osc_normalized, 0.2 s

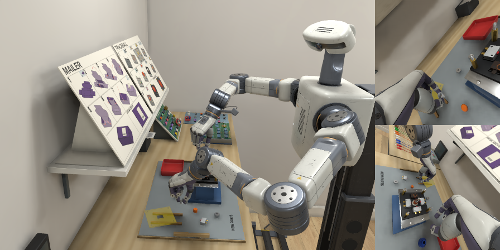R 488 -64 1020, 0 0 -100, 70 71 0, 8, tips 15 29 124, 16 61 125, 6 43 74, -10 40 66, -21 39 59. L 552 165 923, 0 0 -100, -94 34 0, 3, tips 15 -33 124, 16 -59 126, 7 -44 67, -10 -41 60, -21 -41 54. Base. Camera 471 1118 1579, 6 -93 -36, -100 -8 2

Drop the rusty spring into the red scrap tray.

[-0.028, 0.117, 0.035, 0.000, 0.000, 0.000, 0.84, 0.000, 0.000, 0.000, 0.000, 0.028, 0.005, 0.000, 0.000, 0.008, 0.000, 0.000, 0.000, -0.001, 0.000, 0.008, 0.000, 0.000, 0.000, 0.000, 0.000, 0.000, 0.99, 0.000, 0.000, 0.000, 0.000, 0.000, 0.000, 0.000, 0.000, 0.000, 0.000, 0.000, 0.000, 0.000, 0.000, 0.000, 0.000, 0.000, 0.000]
